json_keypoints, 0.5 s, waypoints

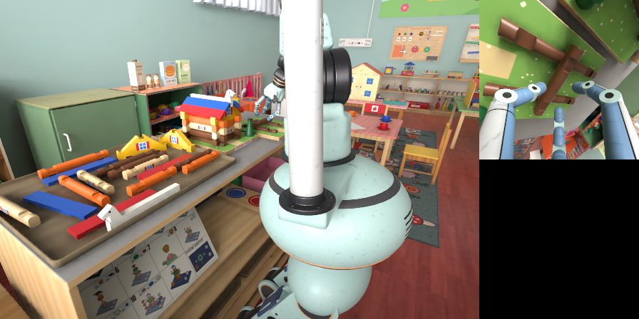R 357 -505 899, 43 0 -90, 90 -2 43, 48, tips 0 -32 147, 28 16 147, -28 16 147. Base. Camera -206 589 1197, 49 -78 -40, -84 -54 1
{"arm": {"points": [305.6, -505.4, 1008.0, 325.9, -504.3, 885.0, 387.4, -506.0, 913.9], "thumb": [0.0, -31.6, 146.8], "index": [27.7, 16.4, 146.8], "middle": [-27.8, 16.2, 146.8]}, "base": [0.0, 0.0, 0.000]}

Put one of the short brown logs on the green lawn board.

{"arm": {"points": [363.2, -505.7, 1016.7, 329.9, -504.1, 896.5, 398.1, -505.6, 896.9], "index": [27.4, 16.2, 147.1], "middle": [-27.9, 15.7, 147.0]}, "base": [0.1, 0.1, 0.000]}
